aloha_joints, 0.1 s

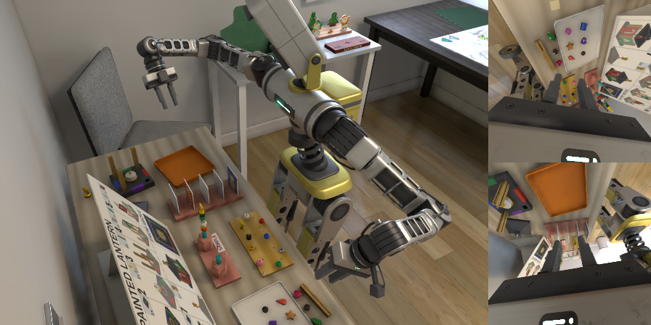R joints 70 79 -53 96 -57 100 106, 374 -339 256, -9 56 -82, -99 -15 0, 32. L joints -42 47 69 119 -85 99 60, 253 455 163, 38 -36 -85, 81 -32 49, 32. Torso joints 468. Base. Camera 678 885 1003, -34 -69 -64, -89 45 -1
[-0.732, 0.816, 1.196, 2.078, -1.488, 1.724, 1.054, 0.29, 1.214, 1.380, -0.925, 1.682, -0.996, 1.751, 1.847, 0.29, 0.468, 0.000, 0.000, 0.000]

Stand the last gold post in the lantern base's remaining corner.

[-0.748, 0.839, 1.117, 2.004, -1.496, 1.721, 1.141, 0.29, 1.214, 1.380, -0.925, 1.682, -0.996, 1.751, 1.847, 0.29, 0.468, 0.000, 0.000, 0.000]
